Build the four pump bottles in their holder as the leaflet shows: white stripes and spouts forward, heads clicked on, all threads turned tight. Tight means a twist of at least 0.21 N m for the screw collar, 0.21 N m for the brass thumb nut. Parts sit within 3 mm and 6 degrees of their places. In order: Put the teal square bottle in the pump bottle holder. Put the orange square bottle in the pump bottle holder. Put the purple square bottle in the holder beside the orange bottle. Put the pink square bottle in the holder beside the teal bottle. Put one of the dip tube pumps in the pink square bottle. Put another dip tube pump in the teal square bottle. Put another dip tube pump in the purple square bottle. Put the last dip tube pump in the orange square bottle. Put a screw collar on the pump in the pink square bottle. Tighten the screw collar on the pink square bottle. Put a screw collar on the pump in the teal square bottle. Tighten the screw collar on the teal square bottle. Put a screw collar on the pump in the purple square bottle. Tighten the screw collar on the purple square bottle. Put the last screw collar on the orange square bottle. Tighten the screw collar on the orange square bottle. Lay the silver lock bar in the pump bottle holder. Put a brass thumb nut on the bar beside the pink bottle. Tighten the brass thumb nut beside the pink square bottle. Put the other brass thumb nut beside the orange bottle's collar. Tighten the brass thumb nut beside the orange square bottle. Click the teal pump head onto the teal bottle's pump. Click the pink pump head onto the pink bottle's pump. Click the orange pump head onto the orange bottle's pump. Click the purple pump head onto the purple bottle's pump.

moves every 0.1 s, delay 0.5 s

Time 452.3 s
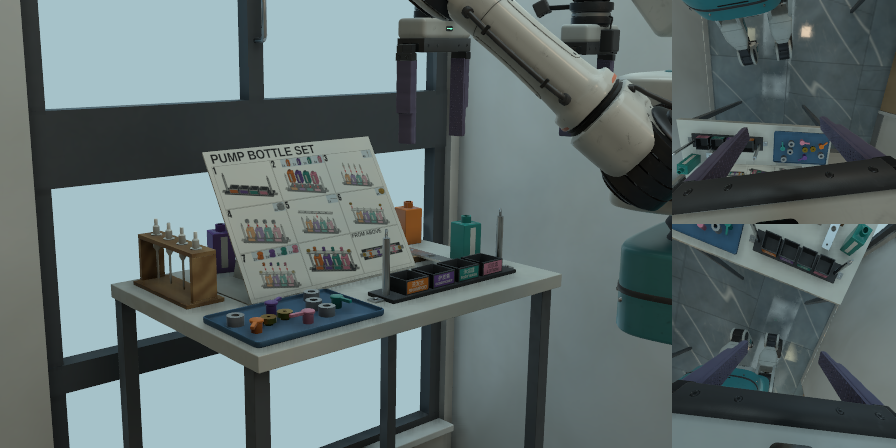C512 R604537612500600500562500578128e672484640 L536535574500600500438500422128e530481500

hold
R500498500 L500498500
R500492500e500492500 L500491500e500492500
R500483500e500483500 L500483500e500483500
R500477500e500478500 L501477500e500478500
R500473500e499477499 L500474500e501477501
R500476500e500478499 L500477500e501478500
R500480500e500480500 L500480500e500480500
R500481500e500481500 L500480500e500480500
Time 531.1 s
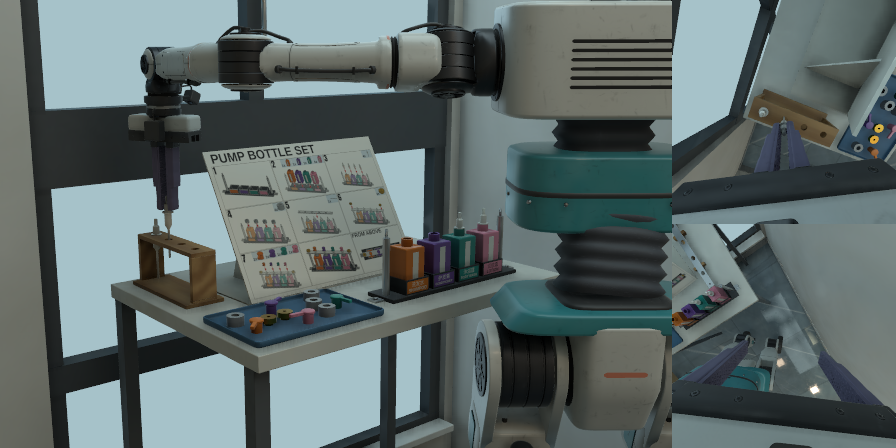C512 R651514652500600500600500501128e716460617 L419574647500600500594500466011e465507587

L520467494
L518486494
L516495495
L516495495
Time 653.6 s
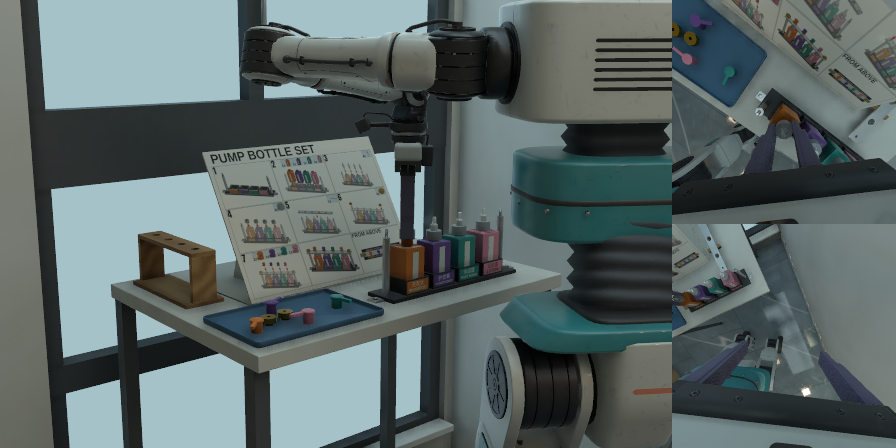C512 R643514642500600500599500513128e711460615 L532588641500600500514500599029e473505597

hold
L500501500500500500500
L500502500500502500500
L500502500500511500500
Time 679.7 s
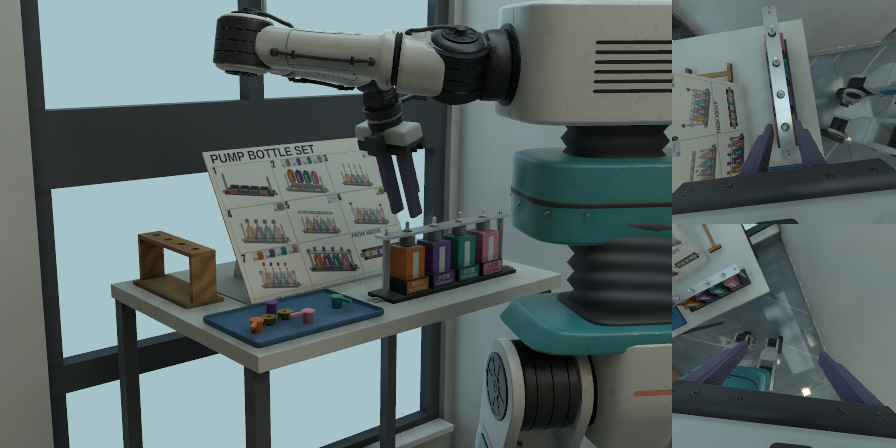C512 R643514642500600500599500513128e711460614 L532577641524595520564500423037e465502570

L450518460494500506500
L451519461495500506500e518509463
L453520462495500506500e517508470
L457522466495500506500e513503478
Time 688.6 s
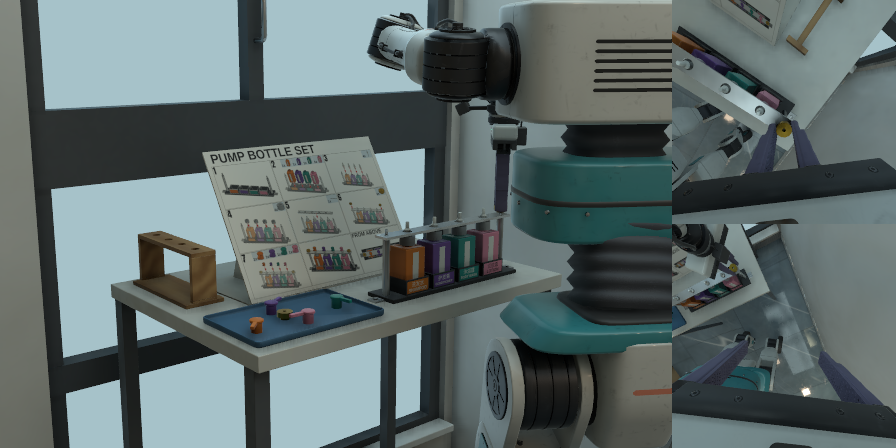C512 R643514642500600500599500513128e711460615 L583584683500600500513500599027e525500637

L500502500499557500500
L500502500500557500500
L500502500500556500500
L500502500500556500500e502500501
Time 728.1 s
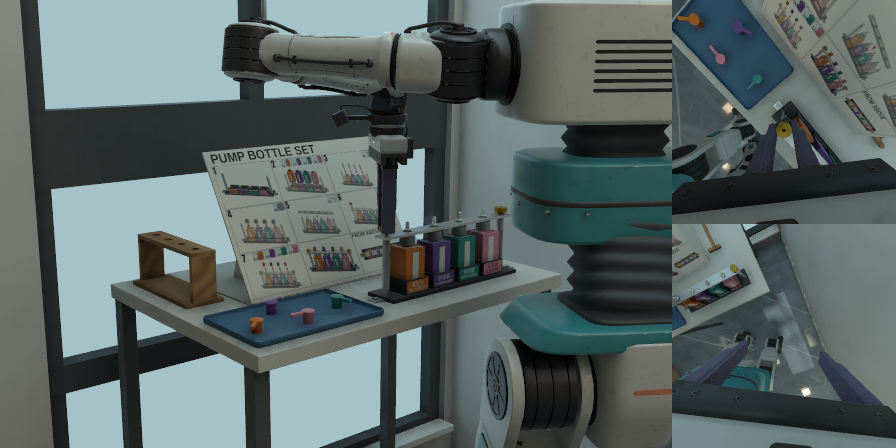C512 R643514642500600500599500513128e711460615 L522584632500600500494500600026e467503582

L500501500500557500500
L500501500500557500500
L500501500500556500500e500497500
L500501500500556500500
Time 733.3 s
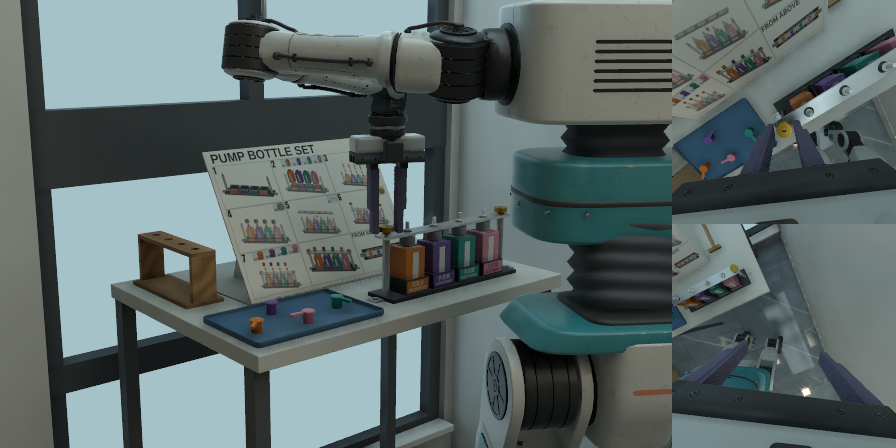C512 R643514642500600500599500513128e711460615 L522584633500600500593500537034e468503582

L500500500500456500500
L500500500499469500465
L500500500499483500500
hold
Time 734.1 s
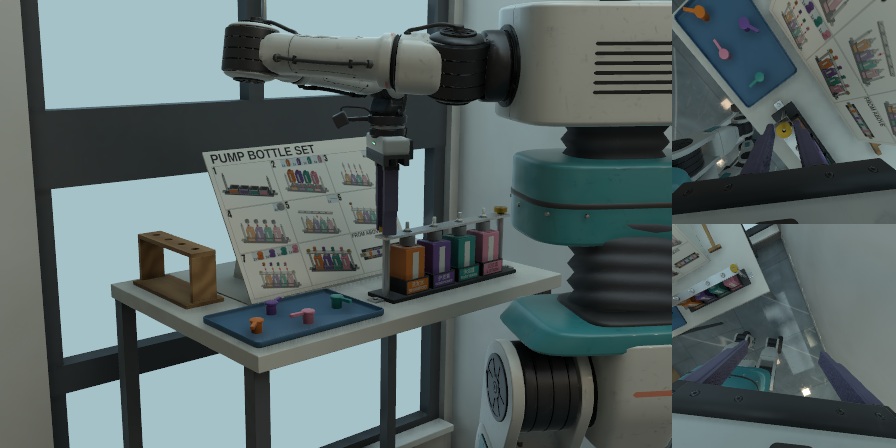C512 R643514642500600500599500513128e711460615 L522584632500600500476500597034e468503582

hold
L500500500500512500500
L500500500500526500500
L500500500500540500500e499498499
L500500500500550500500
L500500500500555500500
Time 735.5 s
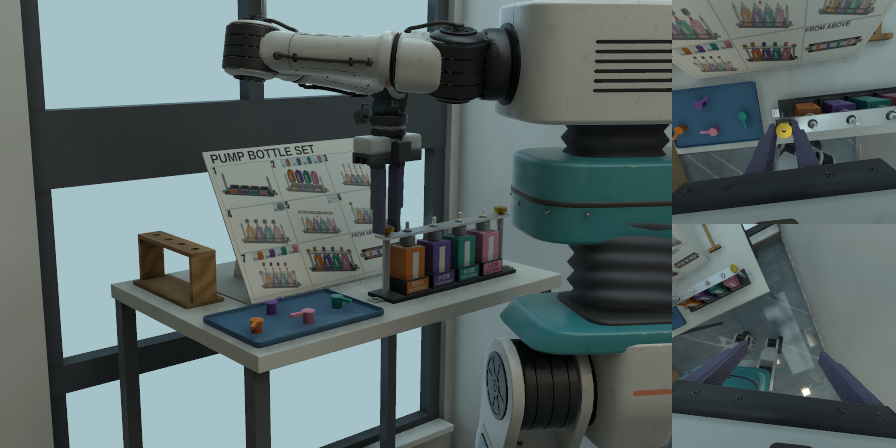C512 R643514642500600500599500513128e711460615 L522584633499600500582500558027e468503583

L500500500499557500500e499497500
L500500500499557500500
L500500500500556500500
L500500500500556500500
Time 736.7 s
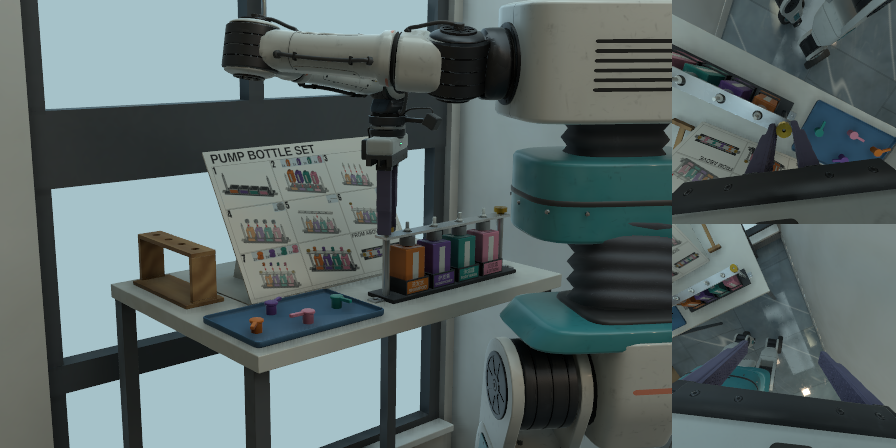C512 R643514642500600500599500513128e711460615 L522584632500600500462500407027e468502582

L500500500500555500500e502497503
L500500500500545500500
L500500500500532500510
L500500500500517500508
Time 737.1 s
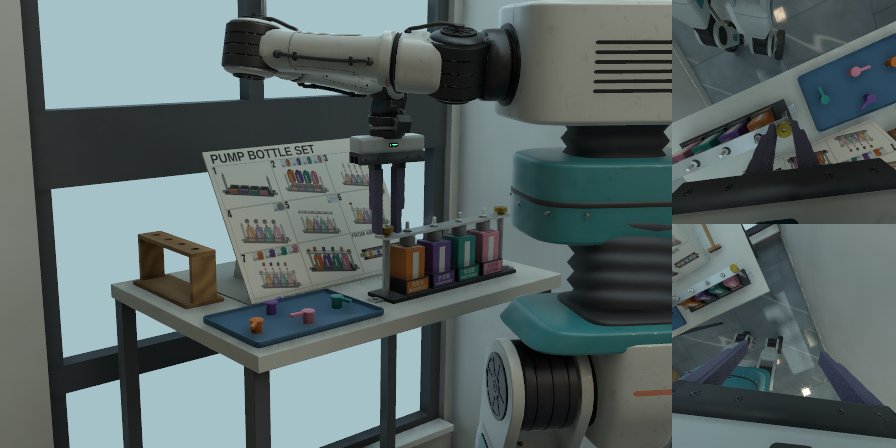C512 R643514642500600500599500513128e711460615 L522585632500600500405500468027e468502582

hold
hold
L500500500500500500500
hold
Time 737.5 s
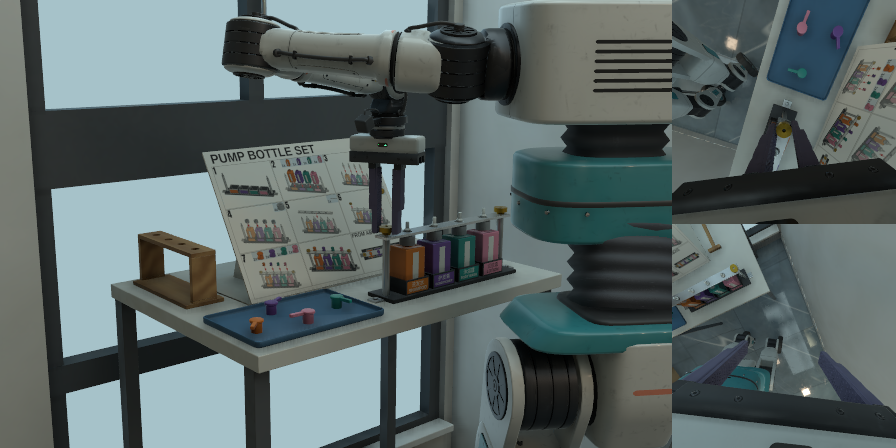C512 R643514642500600500599500513128e711460615 L522585632500600500410500544027e468501583

L500500500500498500500
L500500500500488500500
L500500500500475500500
L500500500500461500500
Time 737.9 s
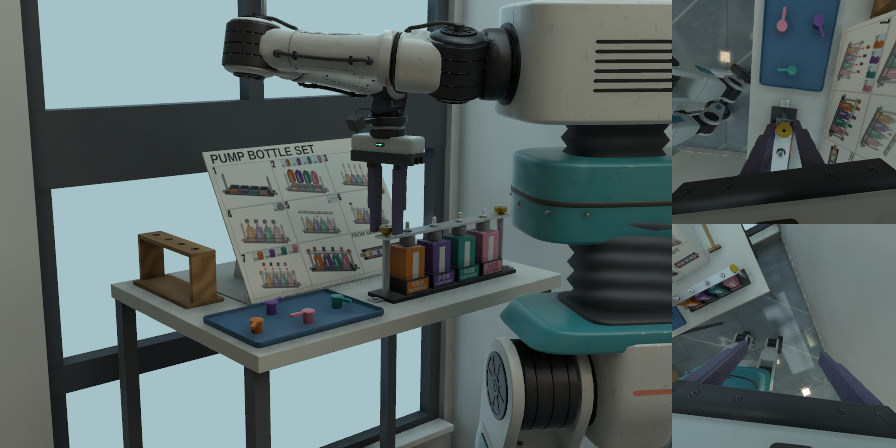C512 R643514642500600500599500513128e711460615 L522585632500600500418500557035e468502583

L500500500500449500500e500498500
L500500500500444500500
L500500500500444500500
L500501500500444500500
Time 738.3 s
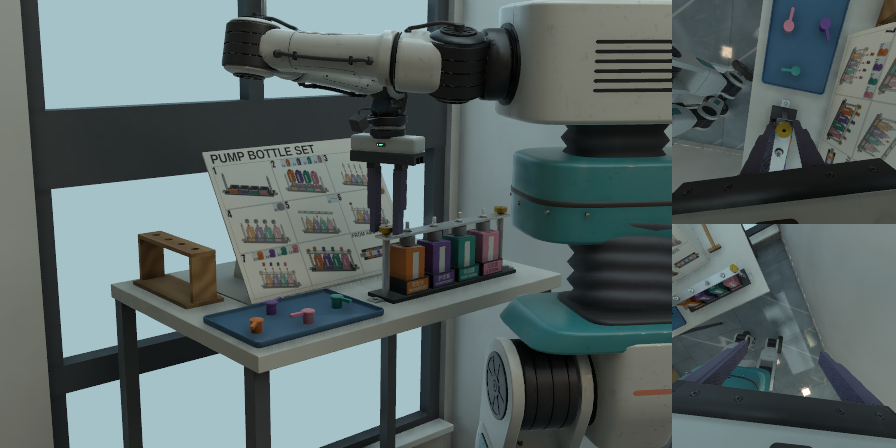C512 R643514642500600500599500513128e711460615 L522585632500600500414500551035e468502583

L500500500500443500500
L500500500500443500500e501498501
L500500500500444500500
L500500500500444500500
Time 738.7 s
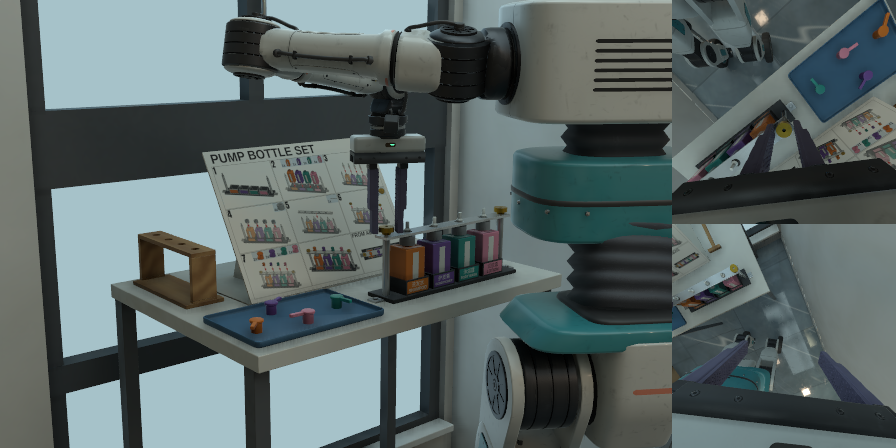C512 R643514642500600500599500513128e711460615 L522585632500600500404500472035e468502583

L500500500500444500500
L500500500500444500500e500500500
L500500500500443500500
L500500500501443500500
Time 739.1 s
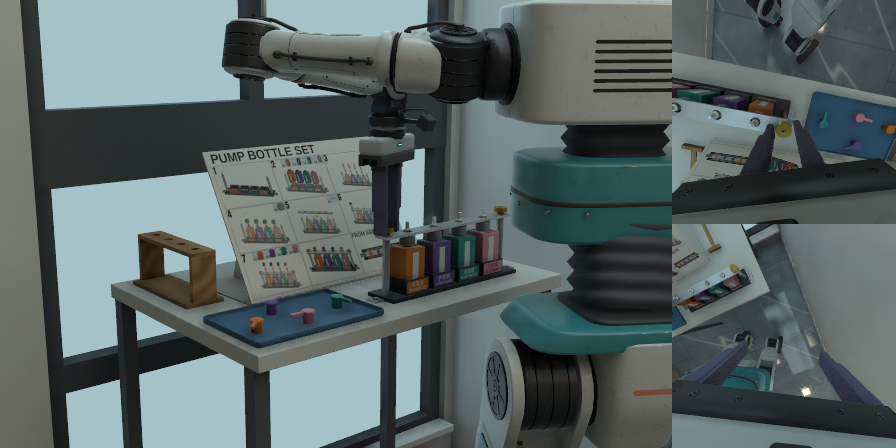C512 R643514642500600500599500513128e711460615 L522585633500600500458500409035e468502583

L500500500500444500500e501499501
L500500500500444500500
L500500500500443500500
L500500499500443500500
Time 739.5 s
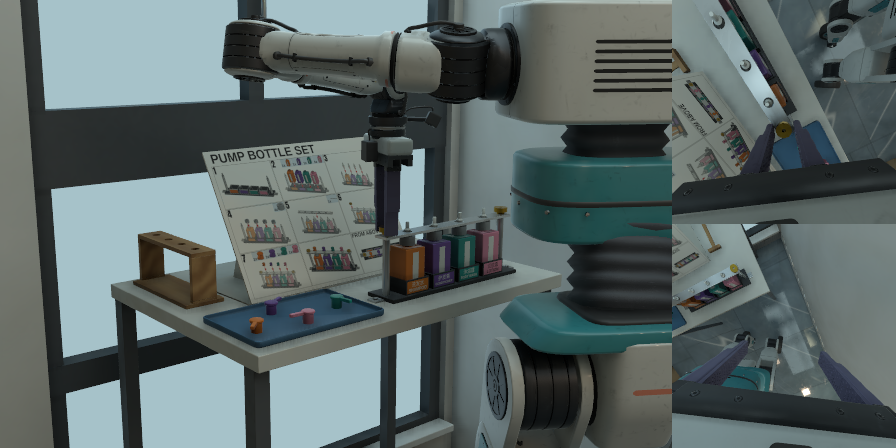C512 R643514642500600500599500513128e711460615 L522585632500600500541500409035e468503583

L500500500500444501500e500499501
L500500500500444501500
L500500500500444500500
L500500500500443500500e499499499
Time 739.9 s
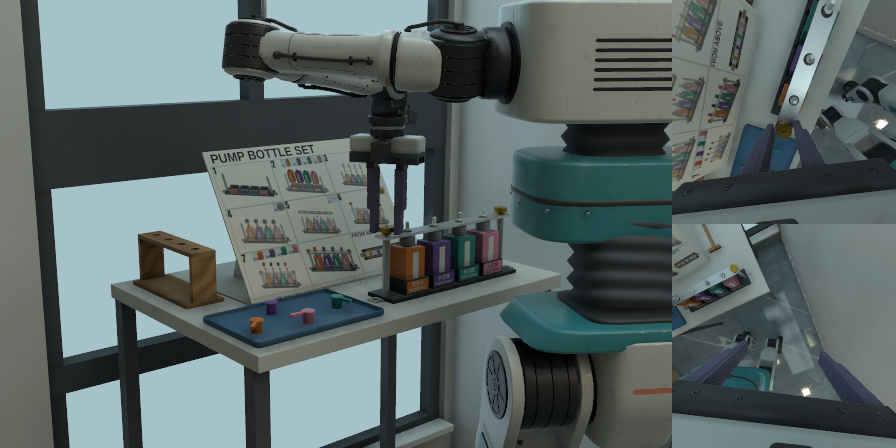C512 R643514642500600500599500513128e711460615 L522585632500600500596500472035e468502583

L500500500500443500500
L500500500500444500500
L500500500500446500500
L500500500500455500500e501498501
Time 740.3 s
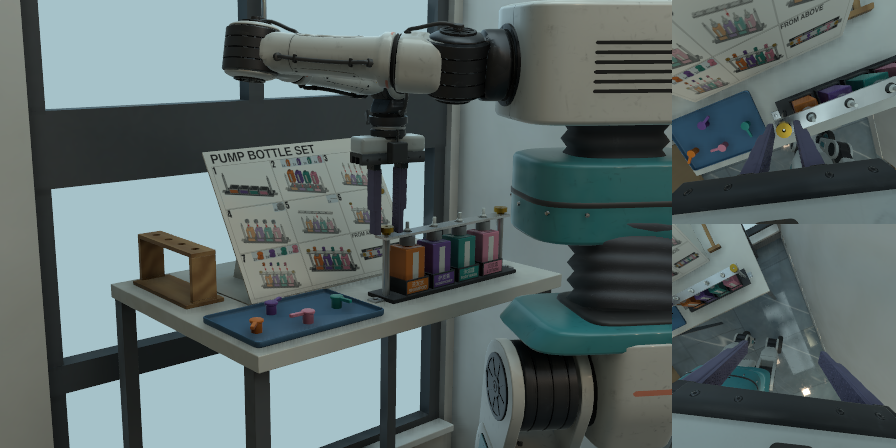C512 R643514642500600500599500513128e711460615 L522585632500600500584500554035e468503583

L500500500500468500465
L500500500500483500500
L500500500
hold
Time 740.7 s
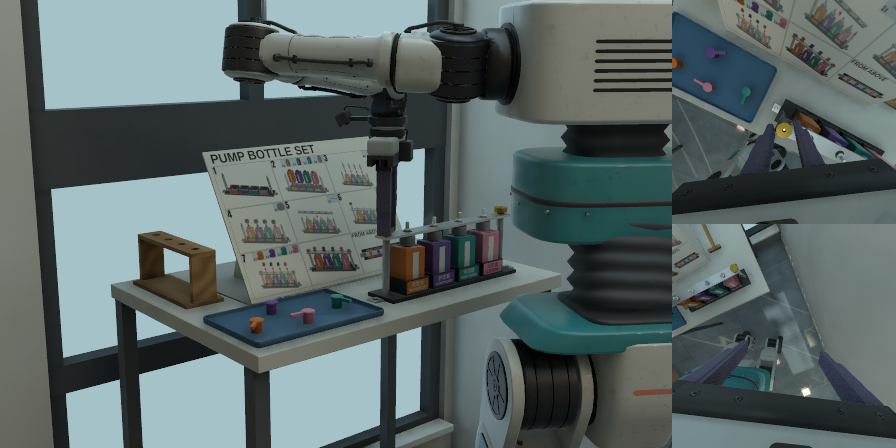C512 R643514642500600500599500513128e711460615 L522585632500600500514500599035e468503582

hold
hold
hold
hold
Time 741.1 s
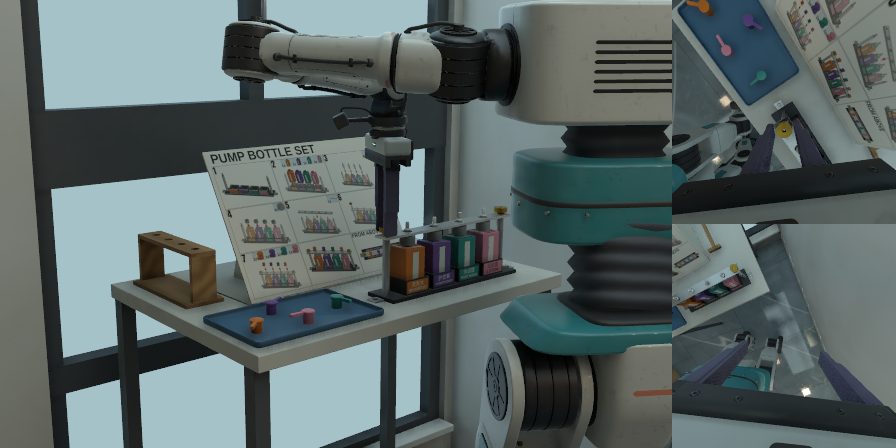C512 R643514642500600500599500513128e711460615 L522585632500600500474500596028e468503582

L500500500500512500500
L500500500500526500500
L500500500500540500500
L500500500500550500500
L500500500500555500500e500497500
L500500500500557500500
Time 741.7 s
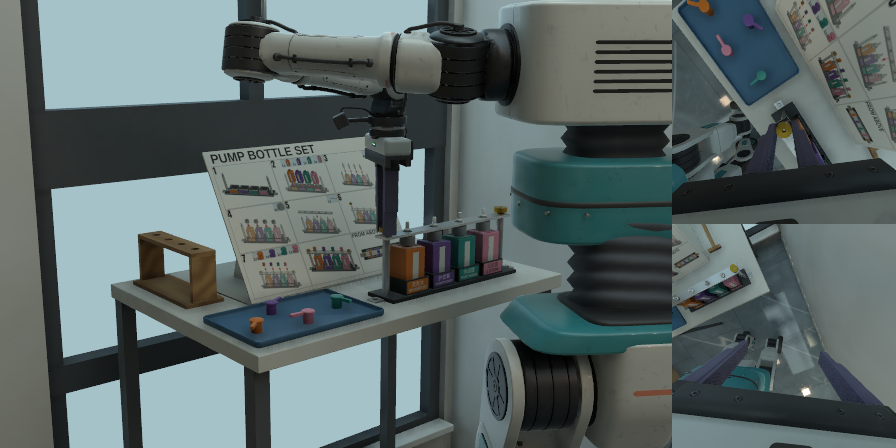C512 R643514642500600500599500513128e711460615 L522585632500600500476500597027e468503582

L500500500500557500500
L500500500500556500500
L500500500500556500500e500498500
L500500500500557500500
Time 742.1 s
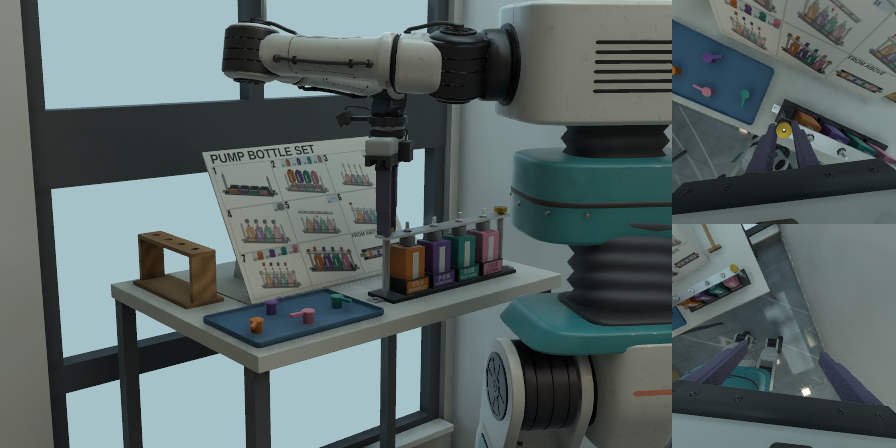C512 R643514642500600500599500513128e711460615 L522585632500600500540500592027e468504582

L500500500500557500500
L500500500500556500500
L500500500500556500500e500497500
L500500500500557500500
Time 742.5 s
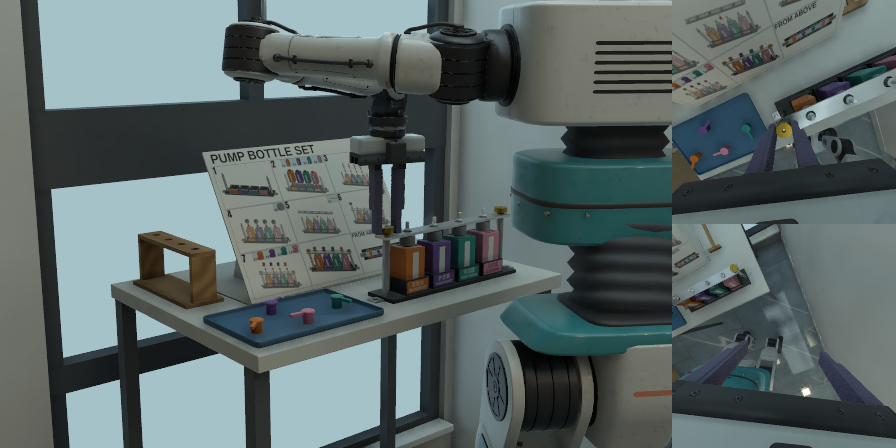C512 R643514642500600500599500513128e711460615 L522585633500600500595500530027e468503582

L500500500500557500500
L500500500500556500500
L500500500500556500500e500497500
L500500500500557500500
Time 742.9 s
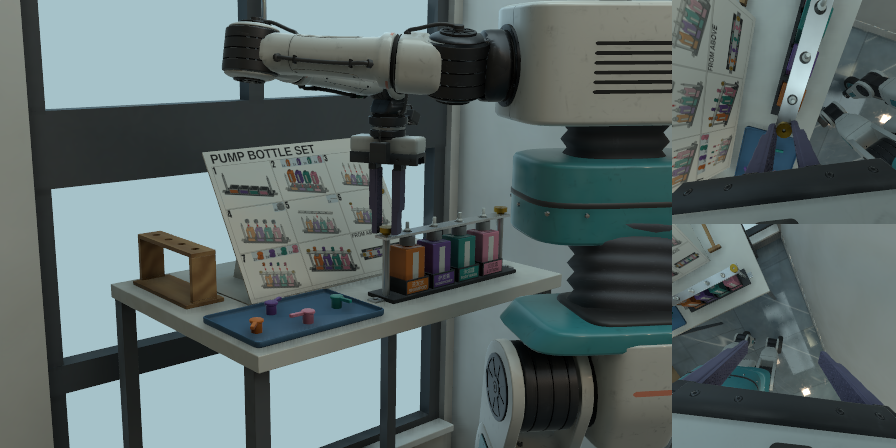C512 R643514642500600500599500513128e711460615 L522585633500600500585500447027e468503582

L500500500500557500500
L500500500500556500500
L500500500500556500500
L500500500500557500500e501497501
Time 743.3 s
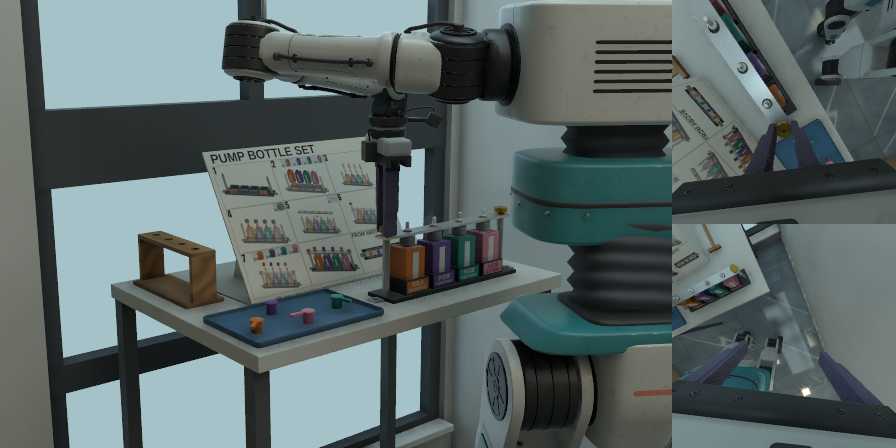C512 R643514642500600500599500513128e711460615 L522585632500600500516500401027e468503582

L500500500500557500500
L500500500500557500500
L500500500500556500500
L500500500500554500500e502498503
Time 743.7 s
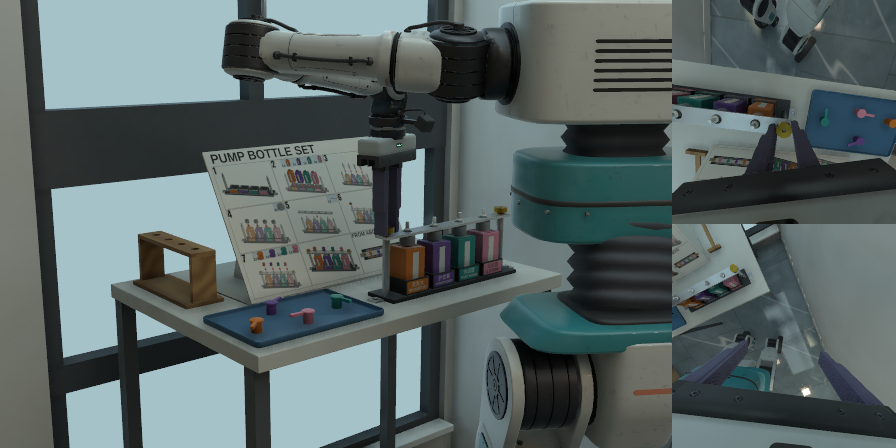C512 R643514642500600500599500513128e711460615 L522585632500600500435500424027e468502582

L500500500500545500500
L500500500500532500510
L500500500500517500508
hold
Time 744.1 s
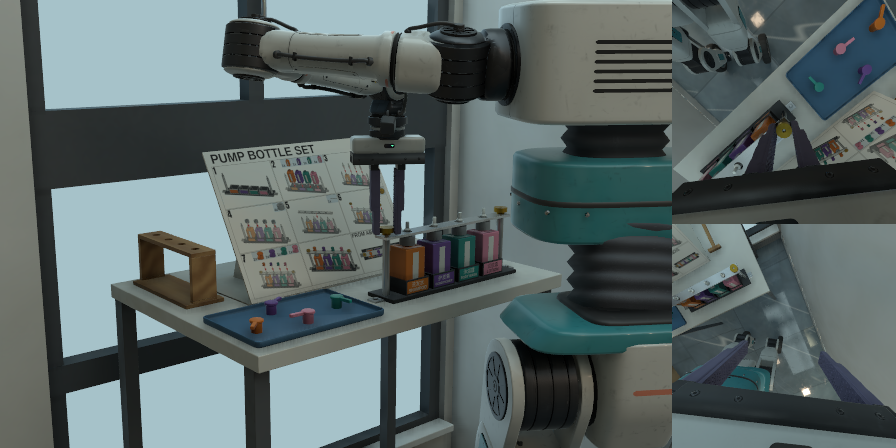C512 R643514642500600500599500513128e711460615 L522585632500600500400500500027e468502582

L500500500500501500500
L500500500500498500500
L500500500500488500500
L500500500500475500500
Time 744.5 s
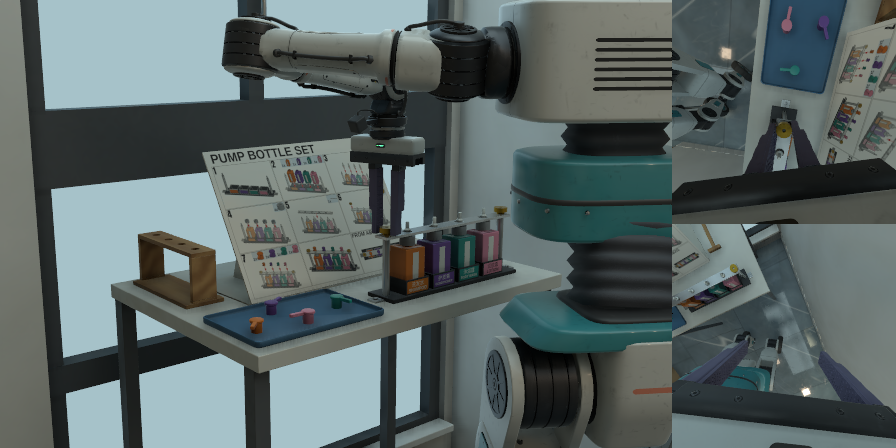C512 R643514642500600500599500513128e711460615 L522585632500600500417500556027e468502583

L500500500500461500500
L500500500500449500500e501498501
L500500500500444500500
L500500500500444500500
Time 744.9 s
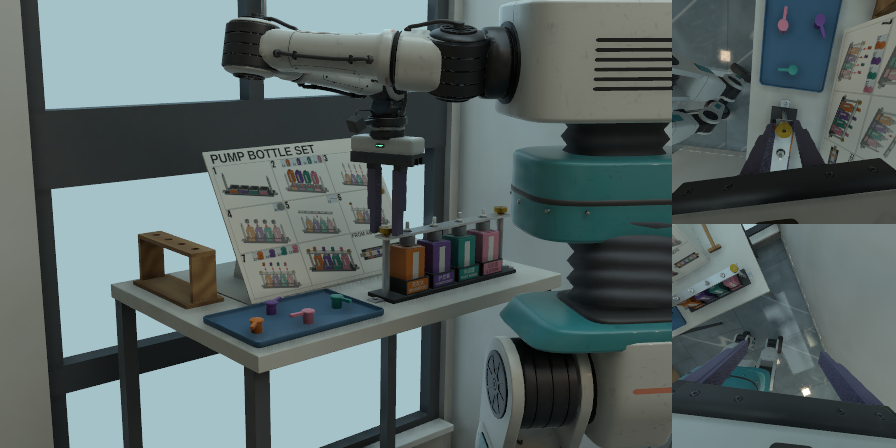C512 R643514642500600500599500513128e711460615 L522585632500600500416500554035e468502583

L500500499500444500500
L500500500500444500500
L500500500500443500500e500498500
L500500500500443500500
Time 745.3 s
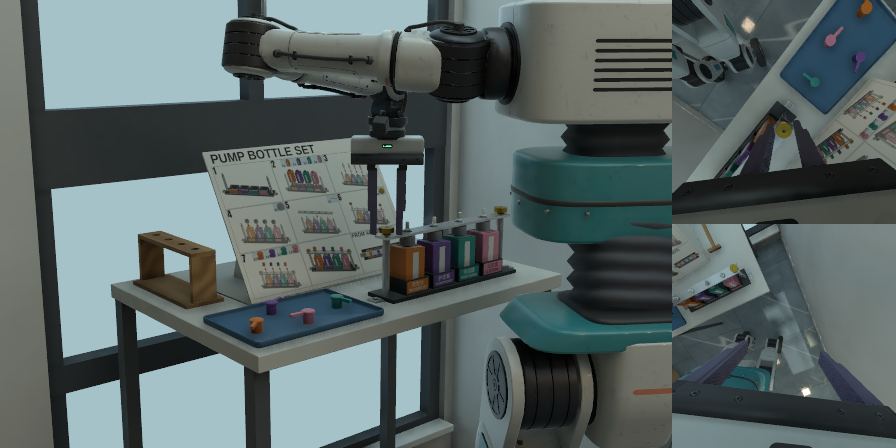C512 R643514642500600500599500513128e711460615 L522585633500600500400500493035e468502583

L500500500500444500500
L500500500500444500500
L500500500500444500500e499499499
L500500500500443500500
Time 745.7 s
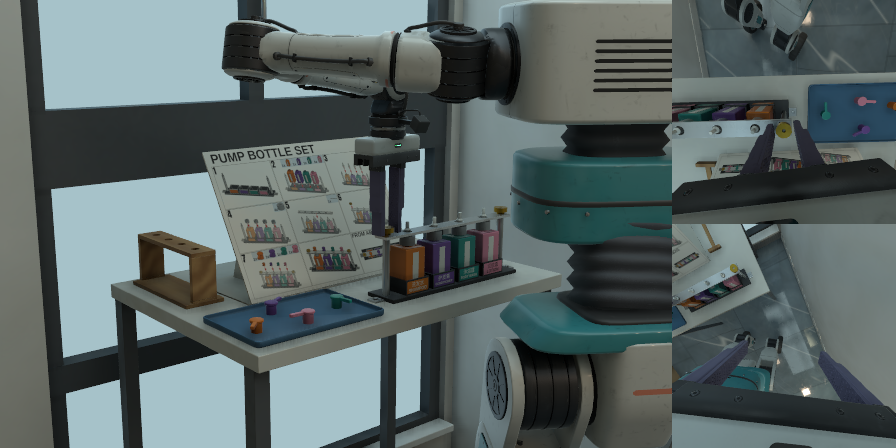C512 R643514642500600500599500513128e711460615 L522585632500600500440500420035e468503582

L500500500500443500500
L500501500500444500500e500499500
L500500500501444500500
L500499500501444500500
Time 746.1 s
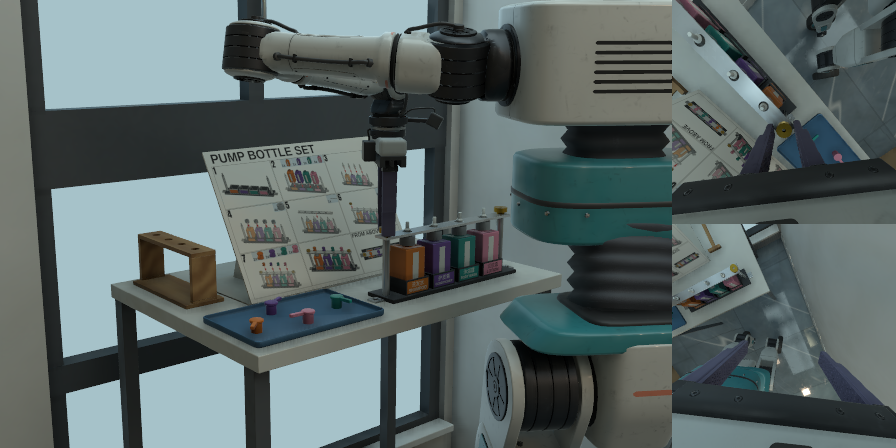C512 R643514642500600500599500513128e711460615 L522585632500600500521500402035e468503583

L500500500500443500500
L500500500500443500500
L500500500500444500500e501498501
L500500500500444500500
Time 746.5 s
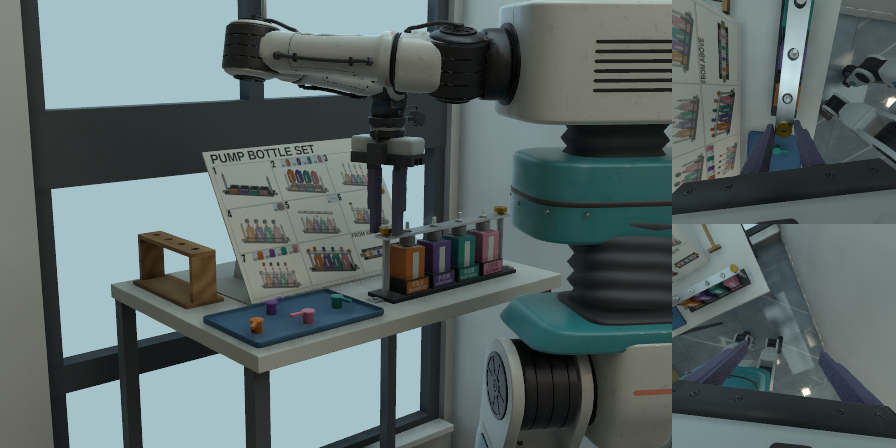C512 R643514642500600500599500513128e711460615 L522585633500600500588500452035e468503583

L500500500500444500500
L500501500500443500500
L500500500500443500500e500500500
L500500500500446500500
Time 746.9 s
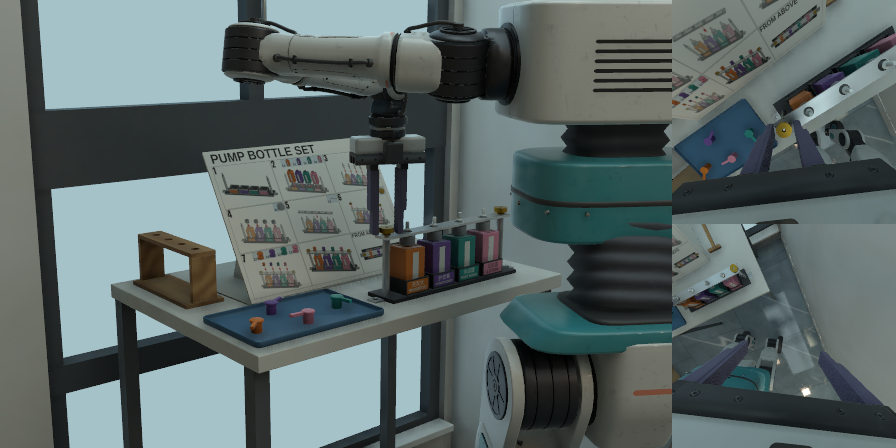C512 R643514642500600500599500513128e711460615 L522585632500600500594500535035e468504582

L500500500500456500500
L500500500500468500465
L500500500500483500500
L500500500
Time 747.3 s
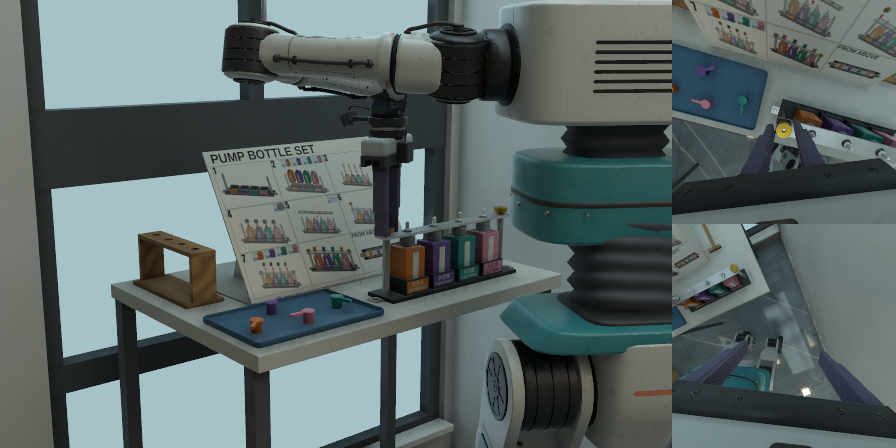C512 R643514642500600500599500513128e711460615 L522585632500600500534500594035e468504582

hold
L500500500500500500500
hold
hold
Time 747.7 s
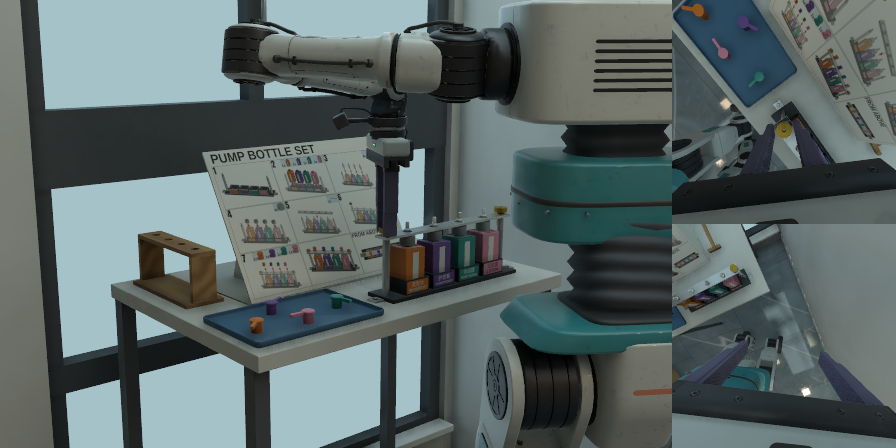C512 R643514642500600500599500513128e711460615 L522585633500600501476499597035e467504582

hold
L500500500500512500500e501496501
L500500500500526500500
L500500500500540500500
L500500500500550500500
L500500500500555500500
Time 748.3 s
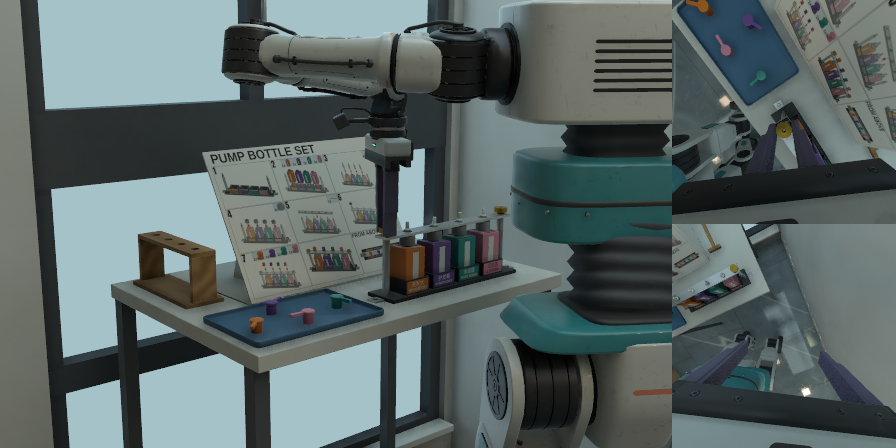C512 R643514642500600500599500513128e711460615 L522585632500600500474500597027e467504582

L500500500500556500500e501497502
L500500500500557500500
L500500500500557500500
L500500500500556500500
